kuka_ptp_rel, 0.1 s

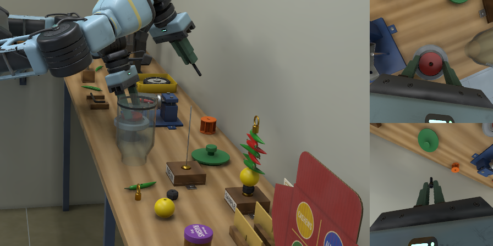R joints 143 43 -86 86 -101 83 -173, 666 -267 265, 58 0 -82, -49 80 -34, 12. L joints 122 -5 -82 75 -108 82 46, 548 -149 81, 30 -21 -93, -58 -82 0, 59. Torso joints 325. Base. Camera 189 -1761 643, 29 90 -33, 96 -28 8

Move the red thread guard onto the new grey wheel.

R: GRIP(9.3)
L: PTP_REL {A1 -0.24, A2 0.02, A3 -0.19, A4 0.06, A5 -0.19, A6 -0.21, A7 0.08}
L: GRIP(53.7)
